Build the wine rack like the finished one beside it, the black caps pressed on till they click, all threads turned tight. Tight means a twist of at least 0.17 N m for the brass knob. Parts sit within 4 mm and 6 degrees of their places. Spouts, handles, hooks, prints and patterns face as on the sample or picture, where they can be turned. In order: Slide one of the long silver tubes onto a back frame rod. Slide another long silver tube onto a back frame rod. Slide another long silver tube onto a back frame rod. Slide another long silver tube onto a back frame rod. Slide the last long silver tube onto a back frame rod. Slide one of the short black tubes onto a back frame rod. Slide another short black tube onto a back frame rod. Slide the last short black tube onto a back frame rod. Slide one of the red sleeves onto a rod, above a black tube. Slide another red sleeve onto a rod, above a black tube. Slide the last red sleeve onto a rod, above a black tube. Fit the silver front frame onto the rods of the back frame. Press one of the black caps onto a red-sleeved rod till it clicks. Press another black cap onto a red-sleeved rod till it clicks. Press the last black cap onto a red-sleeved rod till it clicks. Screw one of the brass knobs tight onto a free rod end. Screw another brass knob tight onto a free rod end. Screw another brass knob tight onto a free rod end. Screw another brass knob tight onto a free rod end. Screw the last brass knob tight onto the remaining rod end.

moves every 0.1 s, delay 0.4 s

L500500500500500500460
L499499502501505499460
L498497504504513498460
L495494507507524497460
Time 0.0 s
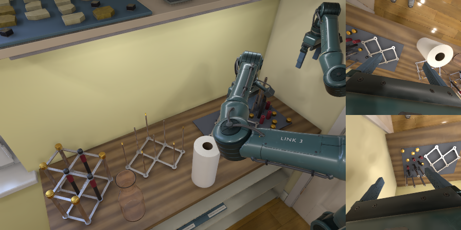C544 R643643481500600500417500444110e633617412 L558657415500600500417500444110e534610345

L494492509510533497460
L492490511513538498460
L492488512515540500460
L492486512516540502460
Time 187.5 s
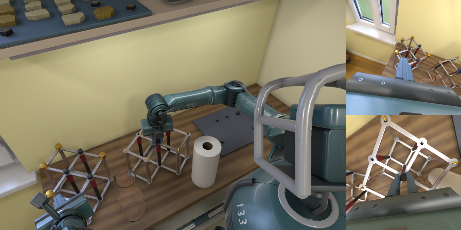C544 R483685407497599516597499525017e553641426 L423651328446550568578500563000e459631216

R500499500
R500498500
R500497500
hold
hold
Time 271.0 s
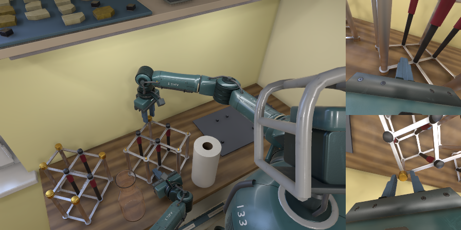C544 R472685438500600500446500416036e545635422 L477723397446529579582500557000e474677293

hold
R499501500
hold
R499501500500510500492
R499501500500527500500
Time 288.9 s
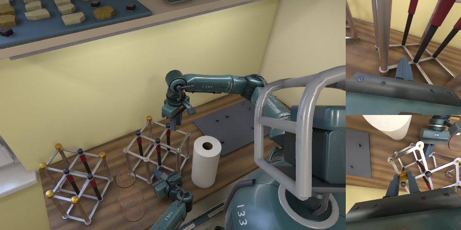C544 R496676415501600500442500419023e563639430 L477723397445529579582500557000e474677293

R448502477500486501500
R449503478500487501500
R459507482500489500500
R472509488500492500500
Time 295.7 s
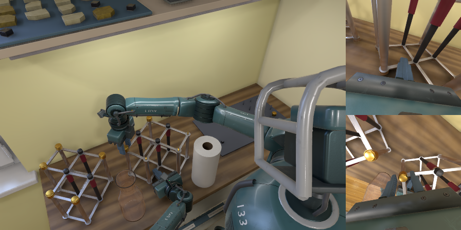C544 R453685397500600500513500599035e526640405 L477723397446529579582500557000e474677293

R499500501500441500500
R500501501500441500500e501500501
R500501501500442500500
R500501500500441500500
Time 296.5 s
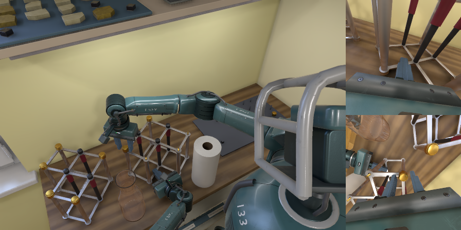C544 R453685397501600500401500514035e526638406 L477723397445529578582500557000e474677293

R500501500500451500500
R499501500500463500500
R500501501500479500500
hold
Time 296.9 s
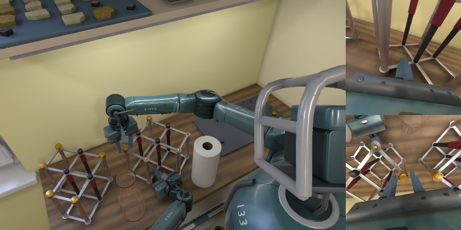C544 R453685397501600500430501428035e526636406 L477723397446529579582500557000e474677293

hold
R499501500500500499500
hold
hold
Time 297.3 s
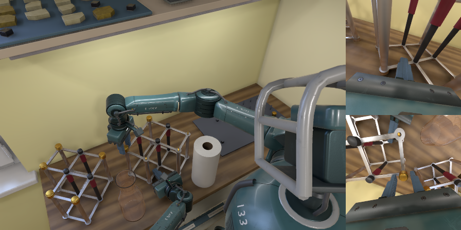C544 R453685397500600500469500405035e526636407 L477723397446529579582500557000e474677293

R500501501500500500482
hold
hold
R499502501
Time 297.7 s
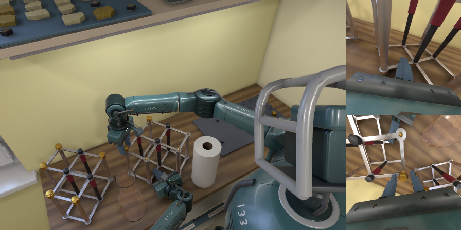C544 R453685397501600500469501405035e526635406 L477723397446529579582500557000e474677293

hold
hold
R499502501500502500492
R499502501500514500500
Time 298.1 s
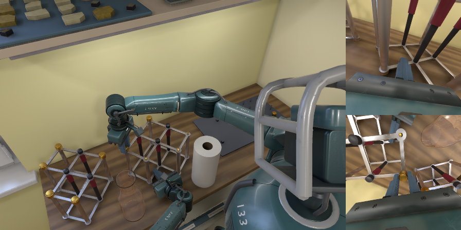C544 R453685397501600500469501405023e526636406 L477723397446529579582500557000e474677293

R499502501500528500500
R499502501500542500500
R499502501500552500500
R499502501500557500500e500505499
R499502501500559501500
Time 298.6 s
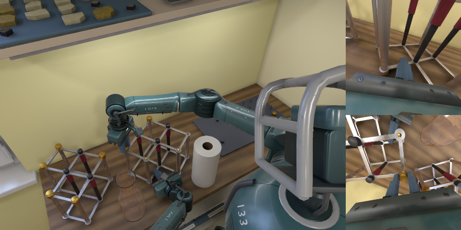C544 R453685397501600500457501410023e526636406 L477723397446529579582500557000e474677293

R499502501500559501500
R499502501500559500500
R499502501500559500500
R499502501500558501500
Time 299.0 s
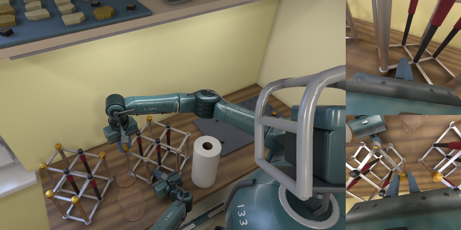C544 R453685397501600500408501462023e526637406 L477723397446529579582500557000e474677293

R499501501500559501500
R499501501500559501500e500507499
R499501501500559501500
R499501501500559501500
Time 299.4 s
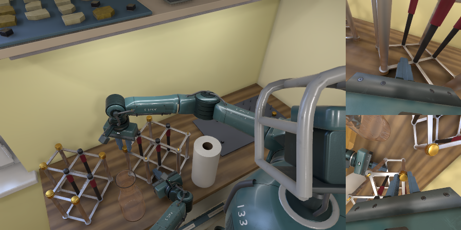C544 R453685397501600501410501543023e525638406 L477723397446529579582500557000e474677293

R499501501500558500500
R499501501500558500500
R499501501500559500500
R499501501500559500500
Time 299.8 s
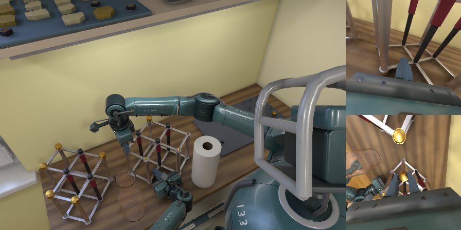C544 R453685397501600500472500596023e525640405 L477723397446529579582500557000e474677293

R499501501500559500500
R499501501500559500500
R499501501500558500500
R499501501500558500500e500508497
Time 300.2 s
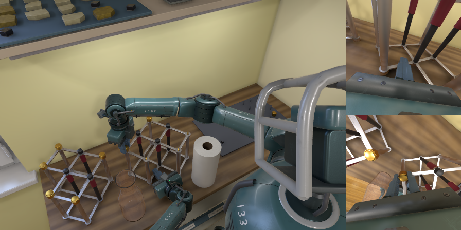C544 R453685397501600500552499585023e525641404 L477723397446529579582500557000e474677293

R499501501500559500500
R499501501500559500500
R499501501500558500500
R499501501500557500500
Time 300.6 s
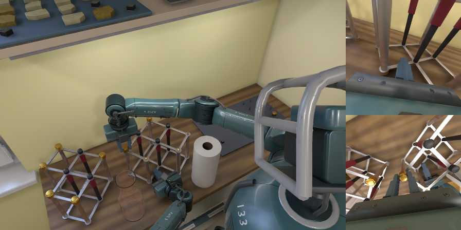C544 R453685397501600500598499519023e525644404 L477723397446529579582500557000e474677293

R499501501500549500500
R499501501500538500500
R499501501500521500500
R499501501500508500500
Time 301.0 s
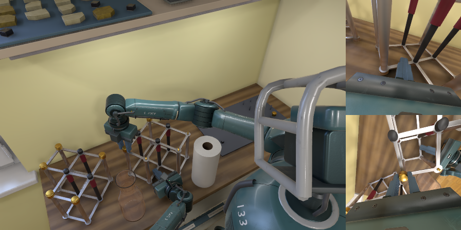C544 R453685397501600500586499449023e525645403 L477723397446529579582500557000e474677293

hold
hold
R499501501500500500513
hold
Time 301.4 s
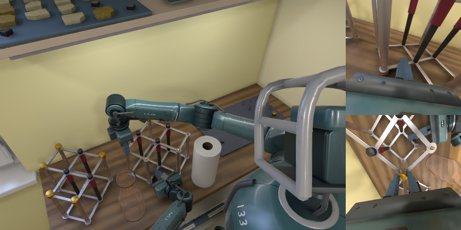C544 R453685397501600500546500411023e524647402 L477723397446529579582500557000e474677293

hold
R500501500500499500500
R500501500500497500500
R500501501500486500500
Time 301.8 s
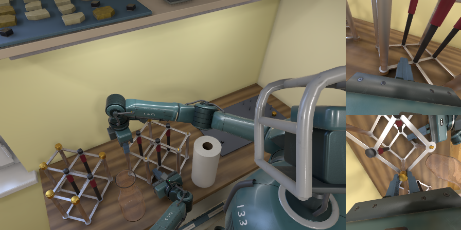C544 R453685397501600500545500411025e524647402 L477723397446529579582500557000e474677293

R499501501500473500500
R499500501500458500500
R499501500500447500500
R500501501500442500500
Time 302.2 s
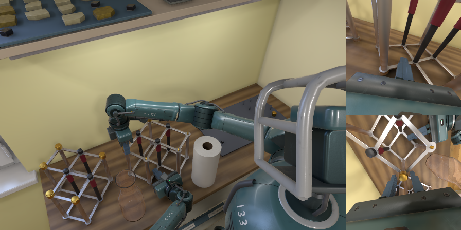C544 R453685397501600500548500412036e525647402 L477723397446529579582500557000e474677293

R500501500500442500500
R499500501500442500500
R499500500500441500500e500496501
R499501501500441500500
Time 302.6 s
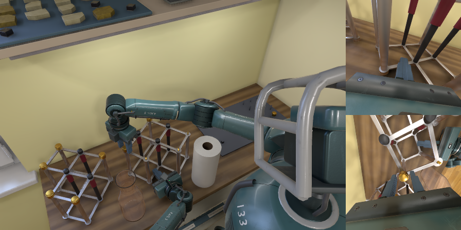C544 R453685397501600500585500448036e525645403 L477723397446529579582500557000e474677293

R500501500500441500500
R499501501500442500500
R499501501500442500500
R499501501500442500500
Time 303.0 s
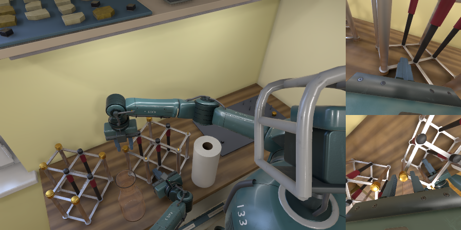C544 R453684397501600500592499538036e525643404 L477723397445529578582500557000e474677293

R500500501500441500500
R500501500500441500500
R499501500500441500500
R499501500500442500500e498500499
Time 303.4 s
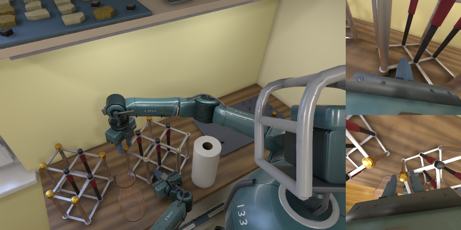C544 R453685397501600500534500594036e525640405 L477723397446529579582500557000e474677293

R499500501500441500500
R500501501500441500500
R500501501500441500500
R499501500500441500500
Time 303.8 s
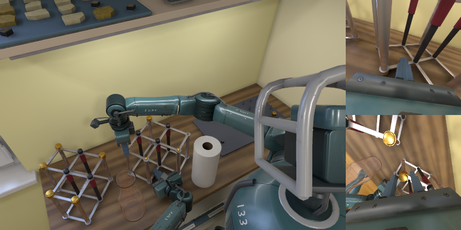C544 R453685397501600500453500588036e526639405 L477723397446529579582500557000e474677293

R499501501500442500500
R499501501500442500500
R500501501500442499500
R499501501501441500500
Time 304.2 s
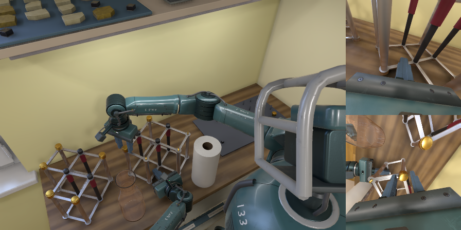C544 R453685397501600500406501534036e526638406 L477723397446529579582500557000e474677293

R499500500500443500500
R500501500500451500500
R500501501500463499500
R499501501500479499500
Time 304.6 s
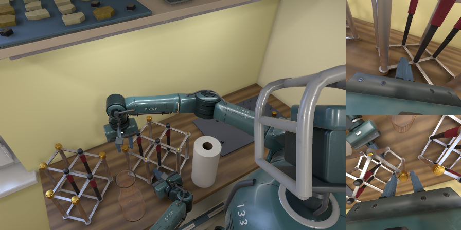C544 R453685397501600500417501445036e526636406 L477723397446529579582500557000e474677293

R499501501500492500500
hold
R500501501500500500500
R500501500500500500482
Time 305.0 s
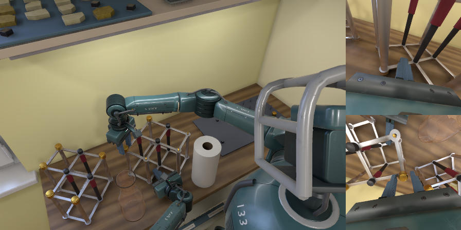C544 R453685397501600500466501406036e526635406 L477723397446529579582500557000e474677293

hold
R499501501
hold
R499501501500502499500
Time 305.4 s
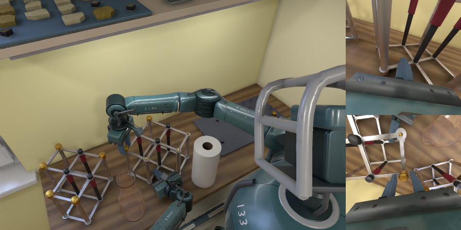C544 R453685397501600500469501405035e526635406 L477723397446529579582500557000e474677293

R499501501500513500492
R499501501500528500500
R499501501500543500500
R499501501500552500500
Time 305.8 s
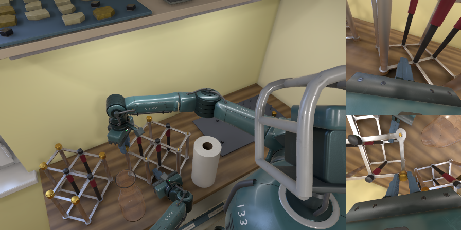C544 R453685397501600501469501405023e526635406 L477723397446529579582500557000e474677293

R499501502500557500500e501506499
R499501502500558500500
R499501501500558501500
R499501501500559501500
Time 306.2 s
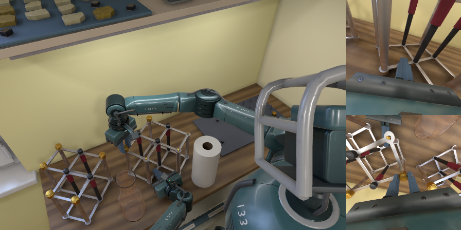C544 R453685397501600501430501428023e526636406 L477723397446529579582500557000e474677293

R499501501500559501500
R499501501500559501500
R499501502500559501500
R499501502500559501500
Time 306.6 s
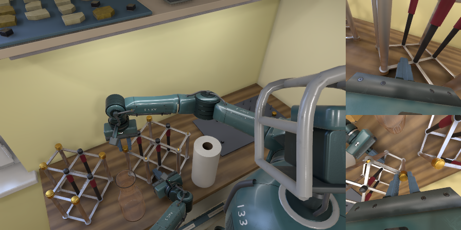C544 R453685397501600501400501492023e525638406 L477723397446529579582500557000e474677293

R499501502500558501500
R499501501500558500500
R499501501500559500500
R499501501500559500500e500507498
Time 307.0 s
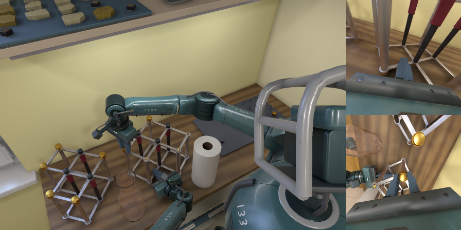C544 R453685397501600500435501576023e525639405 L477723397446529579582500557000e474677293

R499501502500558500500
R499501502500558500500
R499501502500559500500
R499501501500559500500
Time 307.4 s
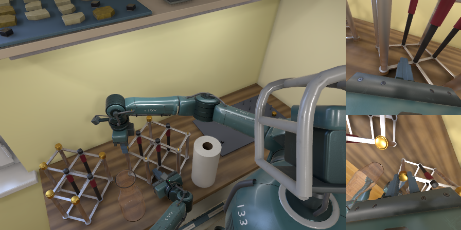C544 R453685397501600500513500599023e525641405 L477723397446529579582500557000e474677293

R499501501500559500500
R499501501500559500500
R499501501500559500500
R499501502500558500500
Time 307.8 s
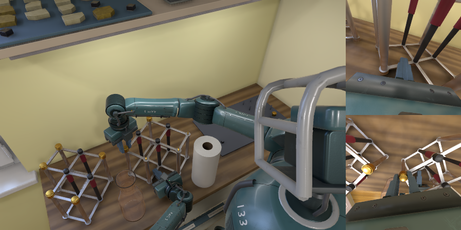C544 R453685397501600500582499557023e525642404 L477723397446529579582500557000e474677293

R499501501500558500500e499508496
R500501501500557500500
R499501501500549500500
R499501501500537500500
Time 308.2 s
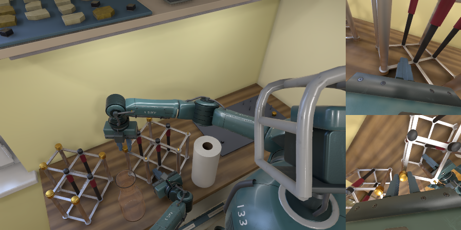C544 R453685397501600500597499477023e525644403 L477723397446529579582500557000e474677293

R499501502500521500500
hold
R500501502500502500500
hold
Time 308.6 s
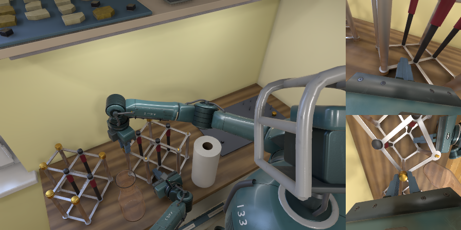C544 R453685397501600500556500417023e524647402 L477723397446529579582500557000e474677293

hold
R499501501500499500513
hold
hold
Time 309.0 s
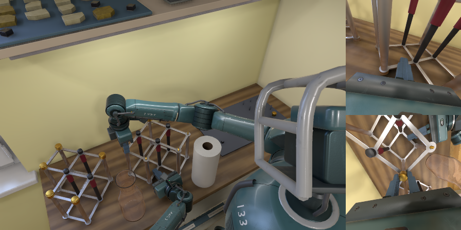C544 R453685397501600500545500411023e524647402 L477723397446529579582500557000e474677293

hold
R500500501500498500500
R500500501500487500500
R500501501500472500500
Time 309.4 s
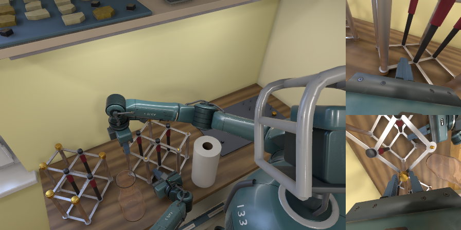C544 R453685397501600500545500411036e524647402 L477723397446529579582500557000e474677293

R499501500500457500500
R499501501500448500500
R499501501500443500500
R499501501500441500500
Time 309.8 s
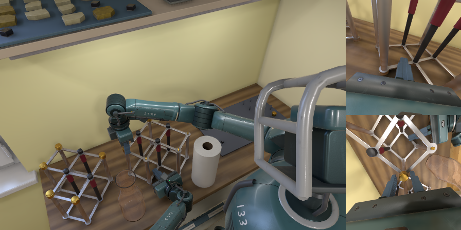C544 R453685397501600500556500417036e525646403 L477723397446529579582500557000e474677293

R499501500500442500500
R500500500500442500500
R500500501500441500500
R499501501500441500500
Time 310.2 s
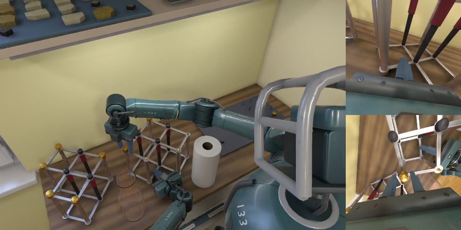C544 R453685397500600500597500477036e525644404 L477723397446529579582500557000e474677293

R499502501500442500500
R499501501500441500500
R500500500500441500500e499499500
R500500500500442500500
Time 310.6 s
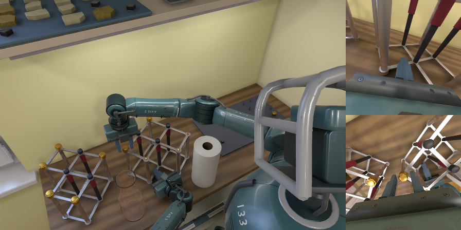C544 R453685397501600500582499557036e525642405 L477723397446529579582500557000e474677293

R499501500500442500500
R499501501500441500500
R499501501500441500500
R500501501500442500500
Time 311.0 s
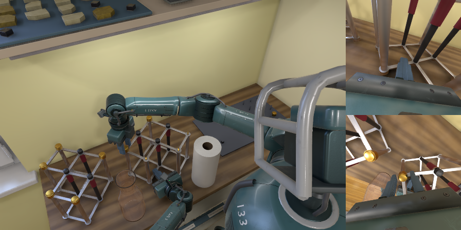C544 R453685397501600500513500599036e525641405 L477723397445529578582500557000e474677293

R499501501500442500500
R499501500500441500500
R499501500500441500500
R500500500500441500500
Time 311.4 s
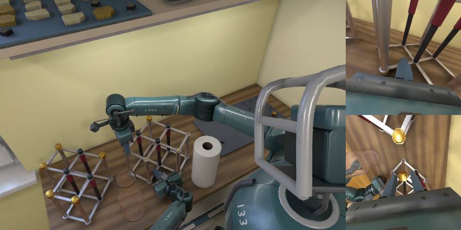C544 R453685397501600500436500576036e526639406 L477723397446529579582500557000e474677293

R500500501500442500500
R499501501500442500500
R499501501500442499500
R499501501501443499500
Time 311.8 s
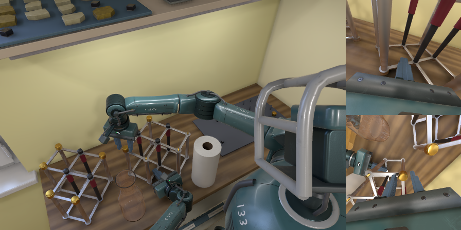C544 R453685397501600500400501503036e526637406 L477723397446529579582500557000e474677293

R500501501500451500500
R500501500500462500500
R500501501500479500500
R499501500500492500500
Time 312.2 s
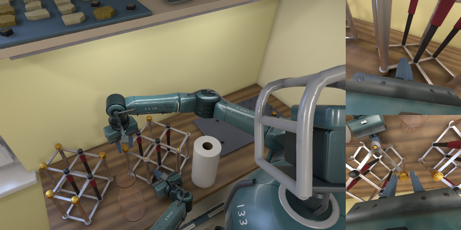C544 R453685397501600500430501428036e526636406 L477723397446529579582500557000e474677293

hold
hold
R499501501500500500480
hold
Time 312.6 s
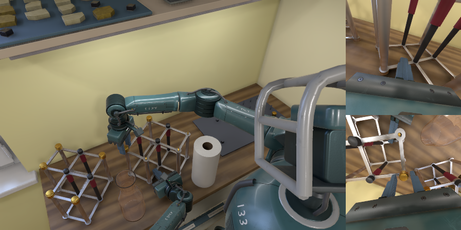C544 R453685397501600501468501405036e526635406 L477723397446529579582500557000e474677293

hold
R500501501
R500501501500504500500
R500501501500523500500e499506499
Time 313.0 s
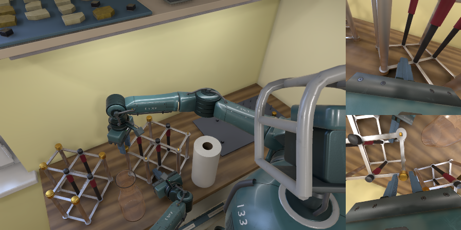C544 R453685397500600501469501405026e526635406 L477723397446529579582500557000e474677293

R500501501500543500490
R500501501500555500500
R500501501499558500500
R500501501499559500500
